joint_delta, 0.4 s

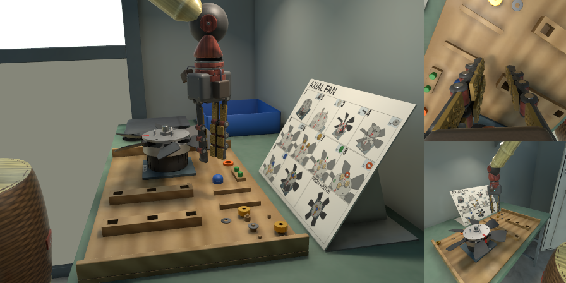R joints 13 13 28 86 1 53 48, 601 -130 134, -1 1 -100, -88 -48 1, 31. Torso joints 146. Base. Camera 416 -909 387, 23 93 -28, 97 -24 -3

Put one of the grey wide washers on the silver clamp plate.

R573580487425494504389500 B500500500
